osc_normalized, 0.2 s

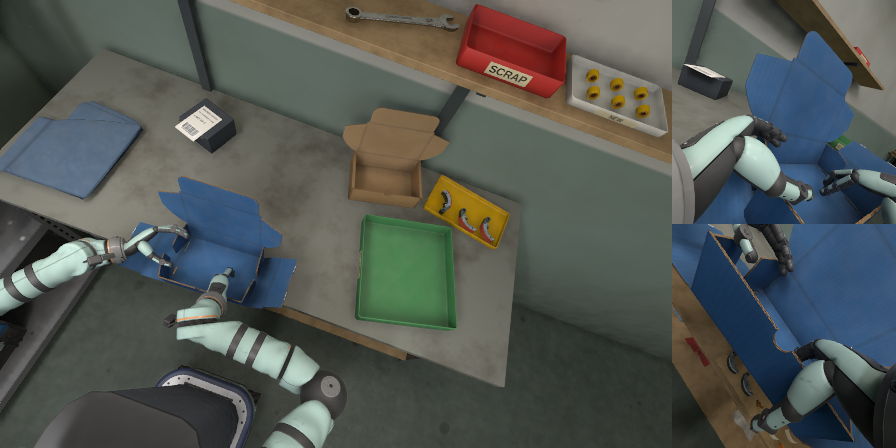R 459 -30 863, 4 -6 -100, 98 21 2, 80, tips 13 -6 104, 18 86 105, 4 87 105. L 507 111 925, 0 -97 -24, -100 2 -8, 65, tips 13 -1 104, 18 -78 106, 4 -79 105. Base. Camera 329 -245 1757, 43 0 -90, 32 -94 15

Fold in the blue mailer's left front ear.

[0.000, 0.000, 0.000, 0.000, 0.000, 0.000, -0.57, -0.003, 0.012, 0.006, 0.000, 0.000, 0.000, 0.000, 0.000, 0.000, -0.012, 0.005, 0.001, -0.012, 0.067, 0.001, -0.59, 0.000, 0.000, 0.000, 0.000, 0.000, 0.000, 0.000, 0.000, 0.000, 0.000, 0.000, 0.000]
